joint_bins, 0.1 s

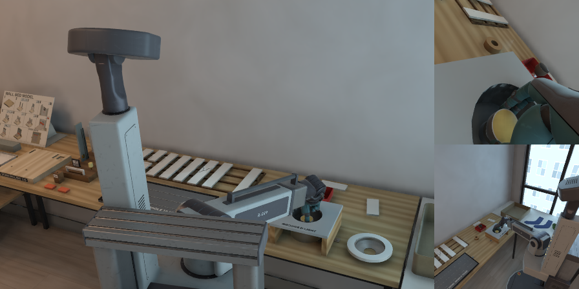R joints 31 78 65 26 -55 -51, 597 -243 69, -7 -1 -100, 98 17 -7, 42, tips 16 18 122, 25 74 123, 7 76 123, -8 28 65, -17 31 57. Torso joints 692. Base. Camera -1056 -375 1196, 87 25 -43, 25 -97 -6

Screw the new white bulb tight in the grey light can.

121 127 122 95 139 190 74 128 128 128 128 128 128 128 128 128 128 128 128 128 128 128 128 128 128 128
